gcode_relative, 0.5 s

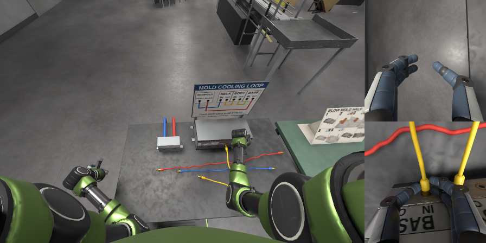R 481 -418 63, 9 5 -99, 0 100 5, 16, tips 0 -16 144, 12 16 147, -12 16 147. L 358 500 141, 47 47 -75, -11 -81 -58, 30, tips 0 24 145, 12 -23 147, -12 -23 147. Base. Camera 104 -4 977, 57 -3 -82, -6 -100 0

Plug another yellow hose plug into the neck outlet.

T1 G91 G1 X0.0 Y0.0 Z0.0 A0.0 B0.0 C0.0 S30.2
T1 M100 (thumb) 0.0 -7.1 1.2
T1 M100 (index) 0.0 5.5 0.1
T1 M100 (middle) 0.0 5.4 0.1
T2 G91 G1 X0.0 Y0.0 Z0.0 A0.0 B0.0 C0.0 S29.9
